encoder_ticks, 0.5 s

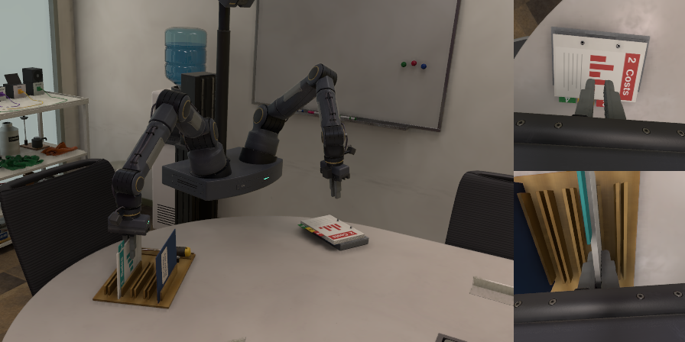R joints 53 45 -22 62 9 56 -13, 299 -708 101, 0 0 -100, -83 -56 0, 4. L joints -18 56 11 79 -42 64 -58, 529 31 171, 5 17 -98, 95 -30 0, 12. Torso joints 540. Base. Camera 1500 -1588 836, -61 73 -30, 76 65 5
2648,2564,1802,2753,2146,2688,1895,4,1838,2680,2168,2948,1574,2776,1386,12,540,0,0,2048

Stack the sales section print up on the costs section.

2635,2522,1794,2752,2135,2732,1900,0,1839,2679,2168,2948,1574,2776,1386,12,540,0,0,2048
